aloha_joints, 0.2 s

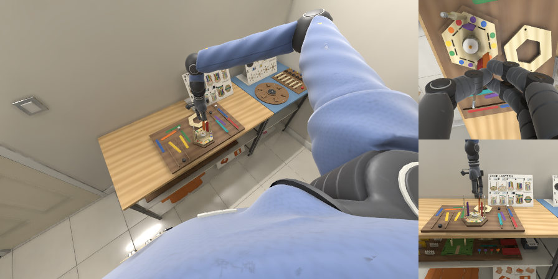R joints 92 36 -110 103 -74 -9 154, 752 -207 188, 7 -7 -99, 100 5 7, 0, tips 0 -5 176, 15 7 176, -15 7 178. Torso joints 862. Base. Head -20 55. Camera 127 -31 886, 53 -19 -82, -34 -94 0
[1.599, 0.636, -1.916, 1.806, -1.284, -0.154, 2.689, 0.00, 0.000, -0.005, 0.176, 0.015, 0.007, 0.176, -0.015, 0.007, 0.178, 0.862, 0.000, 0.000, 0.000, -0.346, 0.962]

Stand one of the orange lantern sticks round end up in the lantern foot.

[1.597, 0.638, -1.923, 1.806, -1.274, -0.162, 2.685, 0.00, 0.000, 0.003, 0.172, 0.015, 0.003, 0.175, -0.015, -0.002, 0.174, 0.858, 0.000, 0.000, 0.001, -0.344, 0.961]
